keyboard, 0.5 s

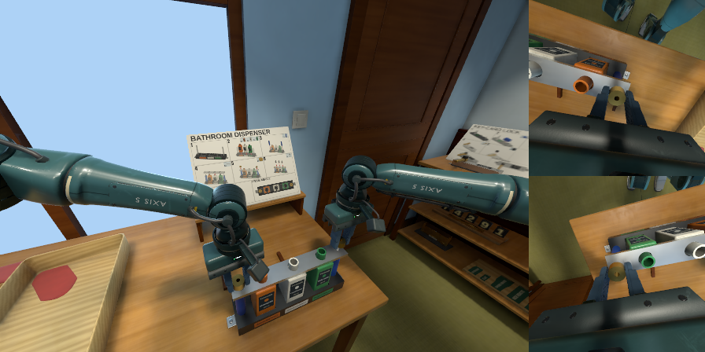R 205 375 344, 0 100 1, -93 0 -37, 28. L -59 392 244, 2 100 -1, -91 1 -42, 28. Base. Camera 546, 0 46 89, 100 0 0

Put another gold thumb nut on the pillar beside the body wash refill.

R> f1 x28 L> f2 x26
